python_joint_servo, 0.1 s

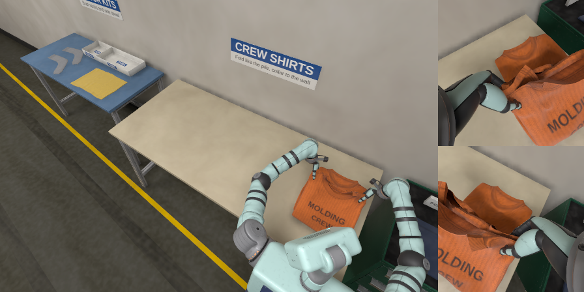R joints 76 29 -36 61 106 -112 85, 599 -79 188, -49 37 -79, 85 1 -53, 4, tips 13 26 106, 18 42 105, 7 43 105. L joints 71 37 -31 65 109 -116 82, 596 153 187, -49 -37 -78, -85 0 53, 2, tips 12 -27 106, 18 -41 105, 4 -42 106. Torso joints 247. Base. Camera -253 105 1317, 50 40 -77, 59 -81 -3
right.servo_j([1.320, 0.513, -0.634, 1.069, 1.848, -1.951, 1.489])
right.gripper.move(0.004)
right.move_thumb(0.013, 0.026, 0.106)
right.move_index(0.018, 0.042, 0.105)
right.move_middle(0.007, 0.043, 0.105)
left.servo_j([1.235, 0.638, -0.548, 1.128, 1.905, -2.032, 1.440])
left.gripper.move(0.002)
left.move_thumb(0.012, -0.027, 0.106)
left.move_index(0.018, -0.041, 0.105)
left.move_middle(0.004, -0.042, 0.106)
torso.move(0.247)
base.move(0.000, 0.000, 0.000)

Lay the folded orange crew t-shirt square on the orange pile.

right.servo_j([1.334, 0.472, -0.629, 0.958, 1.793, -1.901, 1.397])
right.gripper.move(0.000)
right.move_thumb(0.017, 0.065, 0.087)
right.move_index(0.015, 0.022, 0.094)
right.move_middle(0.004, 0.033, 0.100)
left.servo_j([1.250, 0.594, -0.543, 1.024, 1.839, -1.984, 1.351])
left.gripper.move(0.000)
left.move_thumb(0.017, -0.062, 0.088)
left.move_index(0.014, -0.019, 0.093)
left.move_middle(0.004, -0.030, 0.099)
